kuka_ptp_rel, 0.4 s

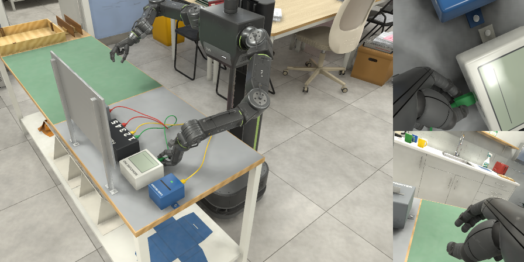R joints 68 87 -73 136 36 -59 96, 480 -300 183, 36 25 -90, 87 -42 24, 27, tips 13 33 104, 18 73 105, 3 73 106, -9 32 49, -18 32 45. L joints 52 42 -44 60 85 -71 112, 641 277 44, 37 -86 -35, 2 -36 93, 0, tips 15 -40 102, 18 -57 107, 3 -48 105, -8 -32 49, -18 -32 46. Torso joints 676. Base. Camera 1153 1149 912, -50 -63 -60, -79 62 1

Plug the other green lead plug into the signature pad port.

R: PTP_REL {A1 -0.02, A2 0.00, A3 -0.02, A4 -0.04, A5 -0.02, A6 0.05, A7 0.00}
R: GRIP(27.4)
L: PTP_REL {A1 -0.14, A2 -0.14, A3 -0.03, A4 -0.11, A5 -0.07, A6 0.19, A7 -0.07}
L: SET_thumb({thumb_x 1.4, thumb_y -8.1, thumb_z -3.3})
L: SET_middle({middle_x 0.9, middle_y -0.7, middle_z 0.1})
